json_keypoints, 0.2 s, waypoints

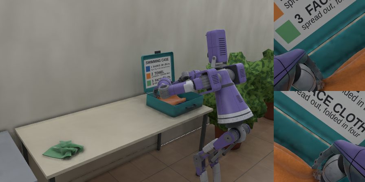R 597 -76 99, 0 0 -100, 100 2 0, 0, tips 18 44 122, 27 55 126, 5 54 124, -12 50 122. L 588 169 99, -1 0 -100, -100 -2 1, 0, tips 14 -43 122, 19 -59 125, 4 -55 124, -13 -53 121. Base. Camera -971 1692 922, 73 -59 -33, -62 -78 3
{"right": {"points": [597.6, -75.9, 218.5, 587.2, -76.1, 98.6, 607.2, -75.7, 98.5], "thumb": [18.2, 44.1, 122.2], "index": [27.5, 55.4, 125.5], "middle": [4.7, 54.3, 124.2], "ring": [-12.4, 49.9, 121.9]}, "left": {"points": [588.9, 169.5, 219.0, 577.9, 169.2, 99.1, 597.9, 169.6, 98.9], "thumb": [14.4, -43.1, 122.1], "index": [18.6, -58.7, 125.2], "middle": [3.8, -55.3, 123.7], "ring": [-12.6, -52.9, 121.4]}, "base": [0.0, 0.0, 0.000]}

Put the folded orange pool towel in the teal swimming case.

{"right": {"points": [609.5, -75.2, 206.5, 599.6, -75.4, 86.5, 619.6, -75.1, 86.5], "thumb": [19.0, 69.1, 109.1], "index": [20.1, 37.9, 117.6], "middle": [4.9, 46.7, 120.7], "ring": [-12.4, 50.7, 121.9]}, "left": {"points": [600.9, 170.2, 207.0, 590.3, 169.9, 87.0, 610.3, 170.3, 86.9], "thumb": [18.6, -67.2, 109.9], "index": [19.5, -39.6, 117.2], "middle": [4.5, -48.7, 120.6], "ring": [-12.6, -52.9, 121.5]}, "base": [0.0, -0.1, 0.000]}
